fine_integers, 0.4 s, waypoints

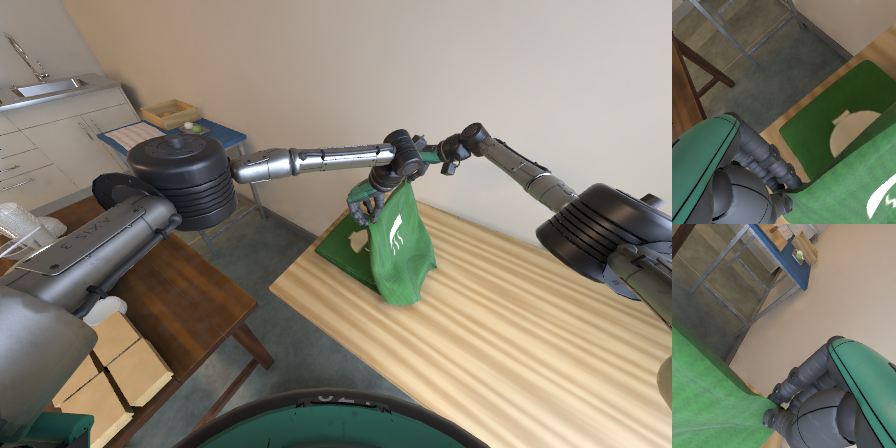R 700 -195 1073, 26 7 -96, 52 83 20, 0, tips 19 39 124, 23 54 127, 2 47 124, -12 47 122, -28 49 109. L 514 -69 1075, -8 -23 -97, -60 -76 24, 0, tips 5 -37 123, 21 -47 125, 1 -55 128, -13 -47 122, -28 -49 109. Base. Head 3 46. Camera 83 4 1486, 69 4 -72, 5 -100 0
70020,-19500,107329,8200,27876,2044,0,1922,3928,12438,2257,5411,12679,248,4677,12377,-1238,4703,12192,-2763,4903,10919,51441,-6948,107490,27356,-9375,-62,0,513,-3725,12340,2125,-4749,12457,93,-5486,12762,-1266,-4685,12194,-2798,-4900,10935,0,0,0,507,7981

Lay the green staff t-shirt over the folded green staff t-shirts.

70249,-19201,106688,8289,27755,2050,0,2124,8015,9966,1746,2469,11174,524,3835,11864,-1238,4732,12173,-2708,4931,10911,51646,-6560,106854,27263,-9351,-40,0,2116,-7963,9992,1817,-2652,11281,514,-3729,11853,-1266,-4679,12194,-2793,-4896,10936,21,6,0,501,7982
